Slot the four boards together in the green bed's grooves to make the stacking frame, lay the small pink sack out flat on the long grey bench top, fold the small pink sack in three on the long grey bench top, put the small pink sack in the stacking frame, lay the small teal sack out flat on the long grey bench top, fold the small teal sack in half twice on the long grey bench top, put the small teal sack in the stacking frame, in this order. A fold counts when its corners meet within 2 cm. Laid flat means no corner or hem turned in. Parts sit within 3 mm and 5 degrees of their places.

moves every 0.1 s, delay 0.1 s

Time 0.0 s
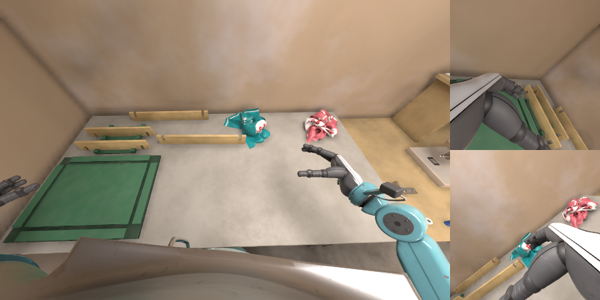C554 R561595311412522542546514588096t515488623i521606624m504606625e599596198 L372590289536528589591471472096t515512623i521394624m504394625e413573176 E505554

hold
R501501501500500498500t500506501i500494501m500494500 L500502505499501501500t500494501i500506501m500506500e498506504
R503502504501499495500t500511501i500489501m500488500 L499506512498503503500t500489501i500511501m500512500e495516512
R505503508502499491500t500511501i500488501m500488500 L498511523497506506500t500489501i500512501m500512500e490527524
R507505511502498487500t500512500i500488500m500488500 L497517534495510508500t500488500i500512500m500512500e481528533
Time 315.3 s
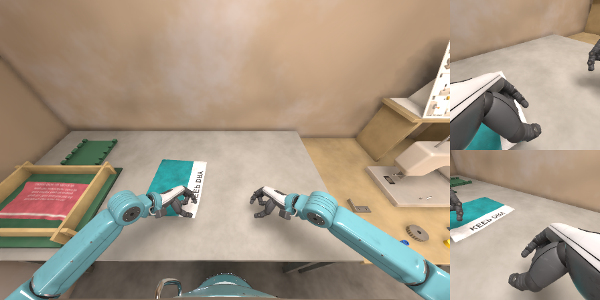C546 R529637308446583484483508598023t515521625i515573626m507544574e612595241 L471636308554583483482492402022t515480624i515428626m507457574e399603233 E500546

R500500500
hold
B500501500
B500507500
B500518500
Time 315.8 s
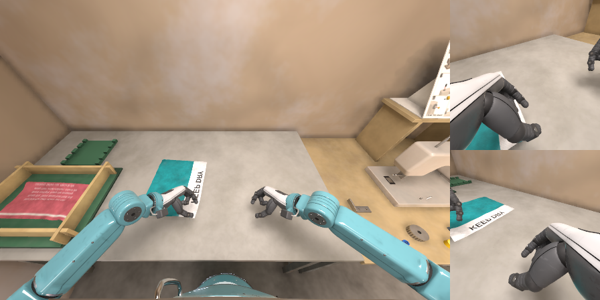C546 R529637308446583484483508598023t515521625i515573626m507544574e612594241 L471637308554583483482492402022t515480624i515428626m507457574e399603233 E500546

B501532500
B501544500
B501553499
B501559499
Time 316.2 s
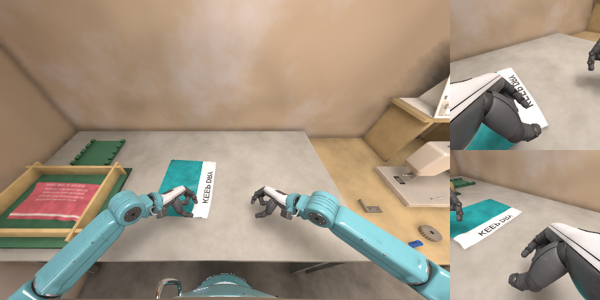C546 R529637308446583484483508598023t515521625i515573626m507544574e615594241 L471637308554583483482492402022t515480624i515428626m507457574e402603233 E500546

R500500500 B501561500
B501561500
B501557500
B501550499
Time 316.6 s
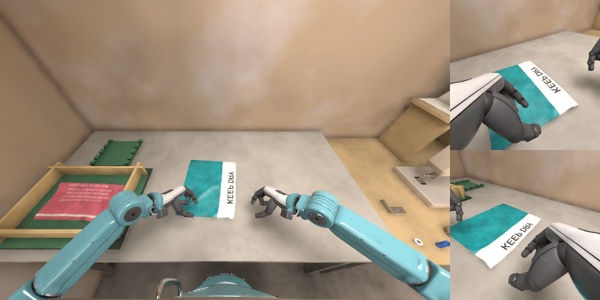C546 R529637308446583484483508598023t515521625i515573626m507544574e616594241 L472637308554583483482492402022t515480624i515428626m507457574e402603233 E500546

B501541499
B501530500
B500517500
hold
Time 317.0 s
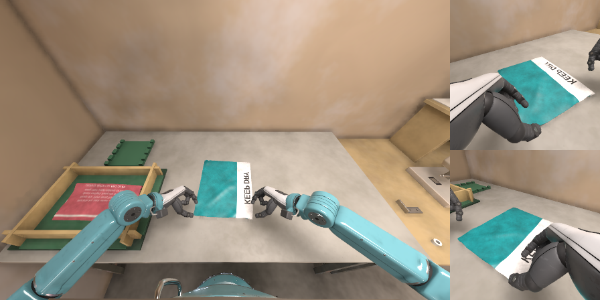C546 R530637308446583484483508598023t515521625i515573626m507544574e613594241 L472637308554582483482492402022t515480624i515428626m507457574e400603233 E500546

hold
hold
hold
hold
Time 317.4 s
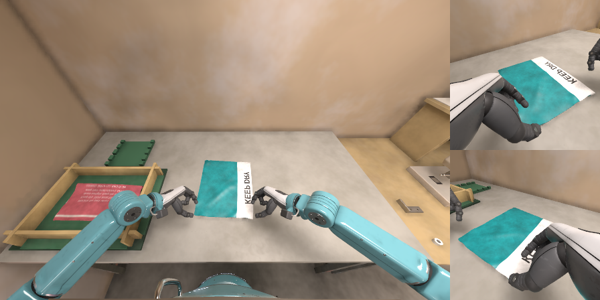C546 R529637308446583484483508598023t515521625i515573626m507544574e612594241 L471637308554583483482492402022t515480624i515428626m507457574e399603233 E500546

hold
hold
Re497503497
Re489511490
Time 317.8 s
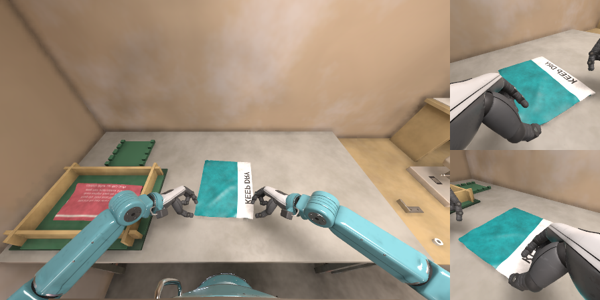C546 R529637308446583484483508598023t515521625i515573626m507544574e612594241 L471637308554583483482492402022t515480624i515428626m507457574e399603233 E500546

Re482519484
Re476522482
Re473521481
Re470520482
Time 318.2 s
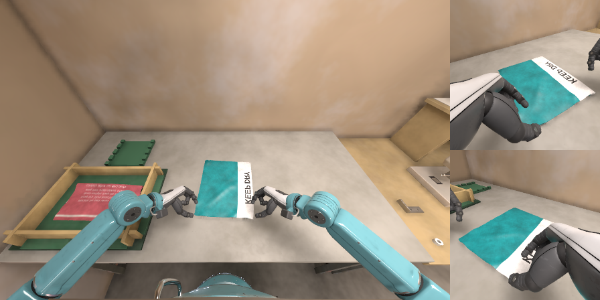C546 R529636308446582484483508598023t515521625i515573626m507544574e606601235 L471636308554583483482492402022t515480624i515428626m507457574e399603233 E500546

Re468519484
Re477513489
hold
hold
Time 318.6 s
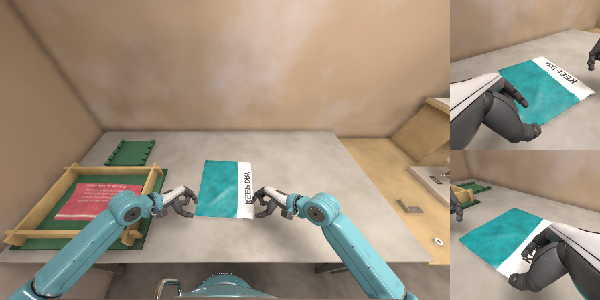C546 R529636308446582484483508598023t515521625i515573626m507544574e594608228 L471637308554583483482492402022t515480624i515428626m507457574e399603233 E500546

R499504500t500499500i500501500 L501505501t500501500i501499499
R497510499500499500500 L502510501
R494518498 L504517502i500499500
R492523498500498501500 L506523503500499500500
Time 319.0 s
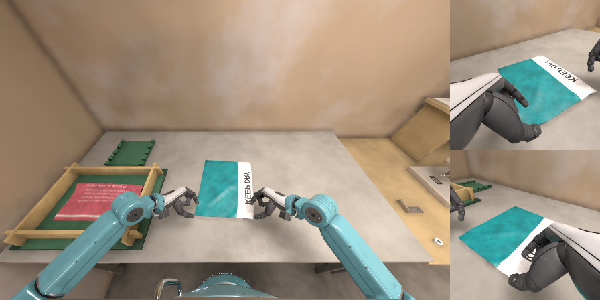C546 R529639308446583484483508598024t515520625i515574626m507544574e593608228 L472639308554583483482492402023t515480624i516427625m507457574e400604233 E500546

R491526498500498501500 L506526504
R492525499500498501500 L505525504
R495522499 L503521503
R498517500 L502517501
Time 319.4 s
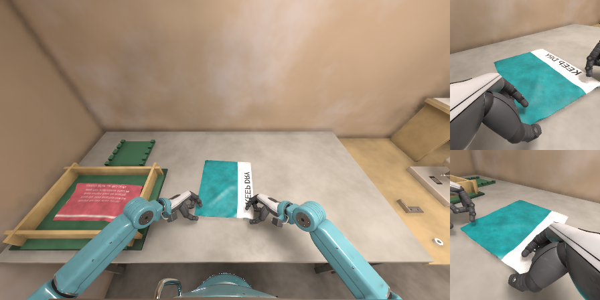C546 R525649307445582482480508598024t515520625i515574626m507544574e591609228 L474649310554582484483491402024t515480624i515426626m507457574e404606233 E500546

R499512500 L501512500
R500508499 L500508499
R501506494499498500500 L499506493500501499500i500499500
R501506487498496501500i499501500 L499506486499504498500
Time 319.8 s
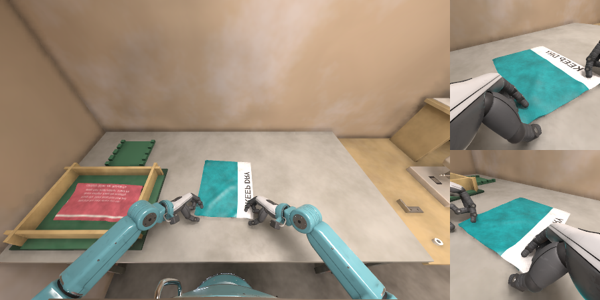C546 R525654307445582483479507598024t515520625i516573625m507544574e590610228 L475654310555582485483493402023t515480624i515427625m507457574e405607233 E500546

R502506476497494502500 L498506475497507498500
R503506468497492503500 L497506465496510497500
R504506464497490503500 L496506460496511496500i499502500
R504506463496489504500i498498500 L496506459496512496500
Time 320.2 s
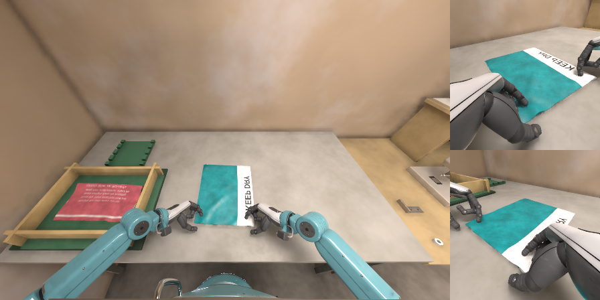C546 R525654298443579477470506595025t515520625i516576626m507544574e595607224 L474654300557579478473493404025t515480624i516424626m507457574e399604230 E500546

R504506463495489504500i498497500 L496506459496512496500
R503506463495489504500 L496506459495512496500i498504499
R503506463496489503500e512490489 L496506459495512496500
R504506464497490504500i498496500 L497506461497512495500i498504499
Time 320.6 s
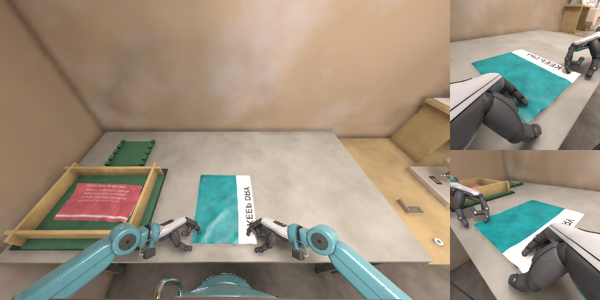C546 R527654283442574466456506590025t515520625i515575626m507544574e603602219 L472654284558575467457493410024t515480624i516425625m507457574e390597226 E500546

R503507471502492505500 L497507469502509494500i498503500
R502508480507495507500i498497499 L498508478507505492500
R502509486511497508500 L498509485511503491500
R502510489513498509500i499497499 L499509489513502491500
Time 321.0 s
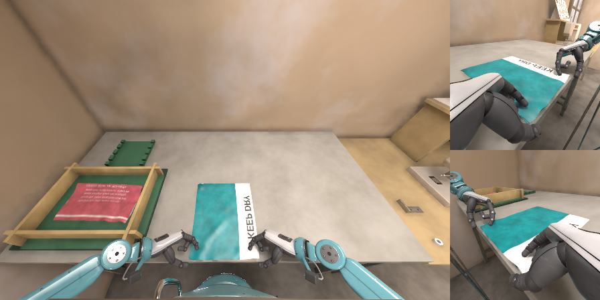C546 R527654274437571467448494585024t515520625i515574625m507544574e606599214 L472655274563571467449506414024t515480624i515425625m507457574e386592222 E500546

R502510491514499509500 L499510491514501491500i499504500
R502510492513499509500t500504500i500499500 L499509491513501491500t500498500i500502500
R501508493511499507500t500506500i501500500 L499508492511501493500t500496500i501501500
R500506494508500504500 L500506494508500495500t500496500
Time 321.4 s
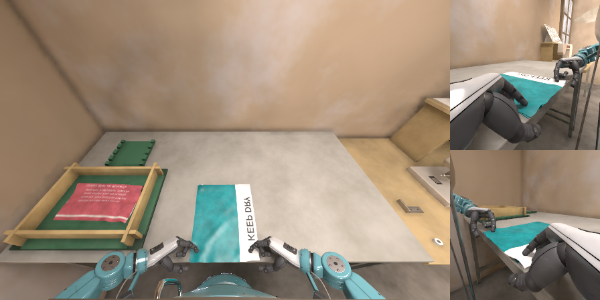C546 R528657272428566481450469581025t515521625i515578625m507544574e600600206 L471657271572567481450530419025t515480624i515423626m507457574e394596210 E500546

R499504496505500503500t500501500 L501504496505500497500t500496500i500501500
R499503497504499502500t500504499i500493500m500500499 L501502497504500498500t500497500i500501500
R499502498503499502500t500502500i500498500m500500501 L501502498503501498500t500497500
R499502497503500502500t500501500i500499500 L501501498503501498500t500501500i500502500
